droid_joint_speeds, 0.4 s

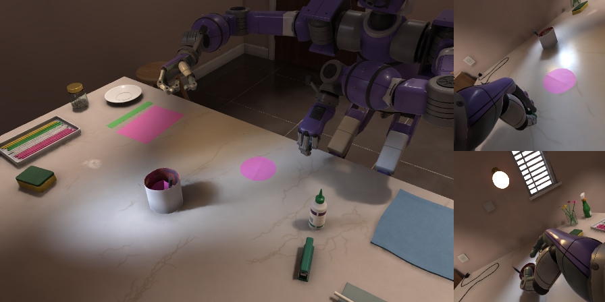R joints 99 82 -58 100 -86 23 -119, 627 -343 241, 48 75 -45, 87 -48 11, 13, tips 17 28 106, 17 67 108, 6 44 74, -10 41 66. L joints 127 17 -98 124 52 -95 108, 447 -38 65, 0 0 -100, -100 0 0, 4, tips 15 -36 125, 24 -55 126, 6 -55 126, -10 -42 58. Torso joints 274. Camera 1243 340 723, -60 -52 -61, -62 78 -5

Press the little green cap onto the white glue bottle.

[0.00, 0.00, 0.00, 0.00, 0.00, 0.00, 0.00, 0.86, 0.000, 0.000, 0.000, 0.000, 0.000, 0.000, 0.000, 0.000, 0.000, 0.000, 0.000, 0.000, 0.22, 0.38, 0.15, -0.25, 0.25, 0.27, -0.60, 1.00, 0.000, 0.000, 0.000, 0.000, 0.000, 0.000, 0.000, 0.000, 0.000, 0.000, 0.000, 0.000, 0.000]
